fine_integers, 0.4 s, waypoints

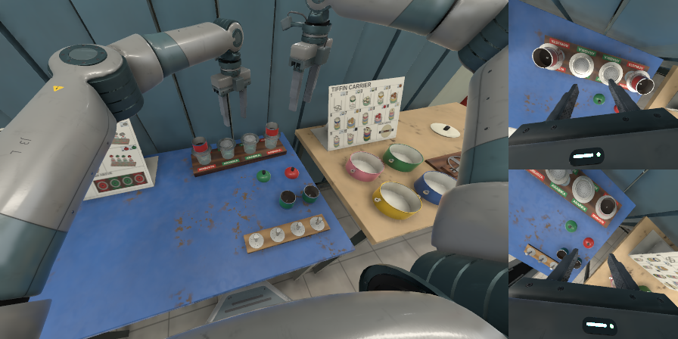R 623 -290 316, 0 0 -100, 52 -85 0, 71. L 721 -79 225, 0 0 -100, 50 -86 0, 72. Base. Head -13 49. Camera 134 -19 595, 64 -15 -76, -22 -97 0
62311,-28968,31603,30213,8556,-21,7148,72064,-7873,22522,-30318,-8196,23,7190,0,0,0,-2265,8509

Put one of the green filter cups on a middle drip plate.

62311,-28968,31603,30215,8558,-11,7148,72011,-7847,22588,-30368,-8174,47,7190,10,61,-2328,-2265,8509
